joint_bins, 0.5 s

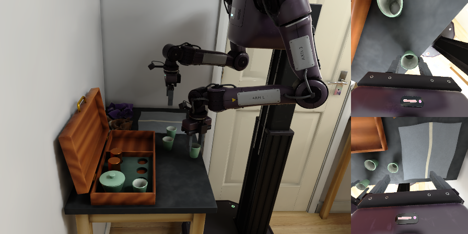R joints -13 5 -20 114 -1 -101 22, 357 -115 167, 0 0 -100, 0 -100 0, 110. L joints -26 14 -18 109 -22 -79 -16, 269 138 61, 0 -1 -100, -87 -50 0, 46. Torso joints 945. Base. Camera 454 1040 600, -10 -90 -41, -99 8 6

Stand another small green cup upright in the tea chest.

129 128 128 127 128 128 128 255 125 96 163 150 110 98 101 97 128 128 128 128
